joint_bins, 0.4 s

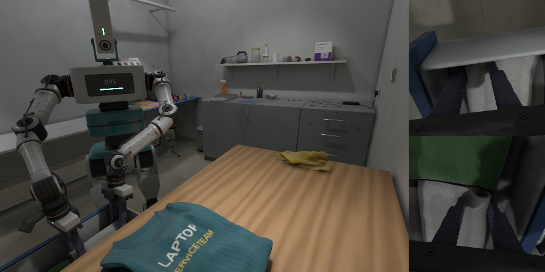R joints 64 14 -85 33 -94 69 73, 576 -180 714, -6 13 -99, -82 -57 -3, 38. L joints 66 0 -102 60 70 -61 13, 486 -50 713, 10 -10 -99, 81 58 3, 38. Torso joints 394. Base. Camera 1287 0 1299, -88 35 -31, 38 92 -3

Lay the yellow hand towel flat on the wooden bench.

143 139 127 156 127 145 147 82 147 139 132 151 141 114 132 83 129 128 128 128
